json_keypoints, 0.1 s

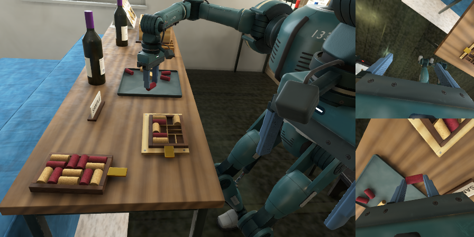R 464 -292 911, 0 0 -100, 76 65 0, 44. L 467 361 1087, 0 0 -100, 0 -100 0, 110. Base. Camera 698 490 1302, -35 -75 -56, -93 37 8
{"right": {"points": [464.1, -291.5, 1031.1, 440.0, -312.6, 911.1, 488.5, -270.7, 911.1]}, "left": {"points": [466.7, 361.2, 1206.7, 466.7, 296.3, 1086.6, 466.6, 426.3, 1086.7]}, "base": [0.0, 0.0, 0.000]}

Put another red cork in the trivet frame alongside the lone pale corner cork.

{"right": {"points": [456.3, -240.8, 1025.2, 436.9, -263.9, 905.2, 476.2, -218.3, 905.2]}, "left": {"points": [466.6, 361.2, 1207.2, 466.8, 296.3, 1087.1, 466.7, 426.3, 1087.2]}}
